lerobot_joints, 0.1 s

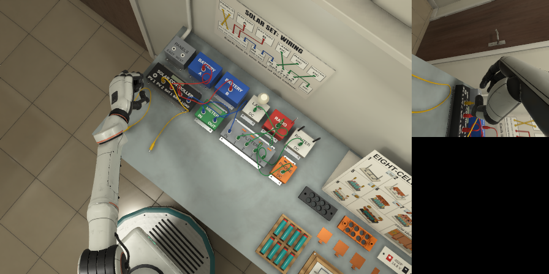R joints -54 21 106 71 -21 -99, 560 531 118, 68 -7 -73, 30 94 18, 10, tips 24 44 154, 25 89 156, 9 61 105, -14 57 93, -30 55 84. Torso joints 431. Base. Camera 441 90 1404, 12 11 -99, 72 -70 1
{"j1.pos": -54.0, "j2.pos": 20.8, "j3.pos": 106.4, "j4.pos": 71.4, "j5.pos": -20.9, "j6.pos": -98.6, "grip.pos": 7, "thumb_x.pos": 24.0, "thumb_y.pos": 44.4, "thumb_z.pos": 154.4, "index_x.pos": 25.1, "index_y.pos": 89.3, "index_z.pos": 156.5, "middle_x.pos": 9.0, "middle_y.pos": 61.5, "middle_z.pos": 105.2, "ring_x.pos": -13.9, "ring_y.pos": 56.7, "ring_z.pos": 93.4, "little_x.pos": -30.2, "little_y.pos": 55.4, "little_z.pos": 84.3, "t1.pos": 430.7, "forward.pos": 0.0, "left.pos": 0.0, "turn_left.pos": 0.0}

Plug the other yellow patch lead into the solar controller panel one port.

{"j1.pos": -51.3, "j2.pos": 18.1, "j3.pos": 107.6, "j4.pos": 66.2, "j5.pos": -7.6, "j6.pos": -97.6, "grip.pos": 7, "thumb_x.pos": 23.9, "thumb_y.pos": 44.5, "thumb_z.pos": 154.4, "index_x.pos": 24.5, "index_y.pos": 89.6, "index_z.pos": 156.9, "middle_x.pos": 9.1, "middle_y.pos": 61.4, "middle_z.pos": 105.4, "ring_x.pos": -14.0, "ring_y.pos": 56.7, "ring_z.pos": 93.5, "little_x.pos": -29.8, "little_y.pos": 55.5, "little_z.pos": 84.3, "t1.pos": 430.7, "forward.pos": -0.2, "left.pos": 0.1, "turn_left.pos": 0.0}
